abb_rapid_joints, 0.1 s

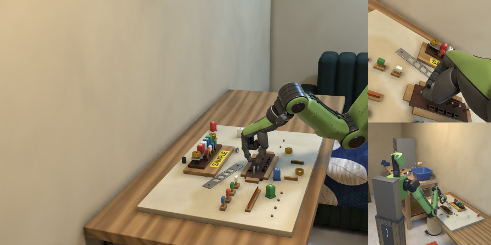R joints 8 27 124 -106 50, 458 -328 902, 2 1 -100, 68 -73 1, 1, tips 16 36 124, 16 60 126, 7 44 68, -10 41 61. Torso joints 688. Base. Camera 986 852 1491, -25 -91 -34, -96 28 -5
MoveAbsJ [8.0,27.2,124.3,-106.4,50.1], vmax, fine, tool0;
g_MoveTo 1.3;
Set_thumb [16.0,35.6,124.1];
Set_index [15.9,59.7,125.8];
Set_middle [6.6,44.0,68.3];
Set_ring [-10.0,41.2,60.8];
Set_torso [688.4];
Set_base [0.0,0.0,0.0];

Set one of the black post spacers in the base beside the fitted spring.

MoveAbsJ [7.7,27.2,124.2,-105.8,49.5], vmax, fine, tool0;
g_MoveTo 0.0;
Set_thumb [16.9,40.7,122.6];
Set_index [16.5,54.0,123.8];
Set_middle [6.5,43.9,68.9];
Set_ring [-10.0,41.2,61.4];
